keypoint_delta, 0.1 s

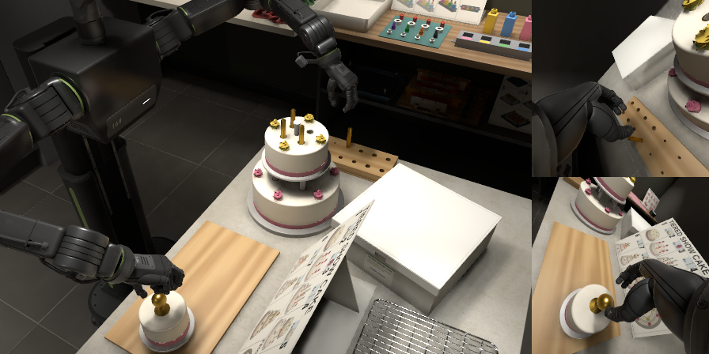R -224 754 522, 0 100 0, 92 0 40, 44, tips 13 11 104, 20 67 105, 5 68 105, -8 34 56, -18 32 50. L 185 705 1070, -1 100 0, -79 -1 61, 26, tips 12 -20 104, 20 -59 105, 6 -59 105, -8 -34 56, -18 -33 50. Base. Camera 1811, -2 67 74, 100 2 0

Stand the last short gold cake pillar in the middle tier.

R500500500t500500500m500500500r500500500l500500500 L533549533502501505503500493t500500500i500500500m500500500l500500500 B500500500
